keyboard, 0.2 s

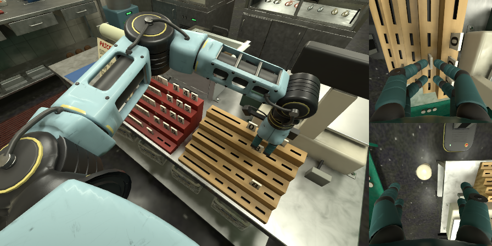R 532 260 -93, 0 100 0, -78 0 63, 112, tips 19 -66 131, 19 66 131, -19 66 131, -19 -66 131. L 241 430 280, 11 98 16, 61 -19 76, 10, tips 19 13 132, 19 -13 131, -19 -13 131, -19 13 131. Base. Head 39 50. Camera 599, 0 77 64, 100 0 0

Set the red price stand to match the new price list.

L> d1 f1 w1
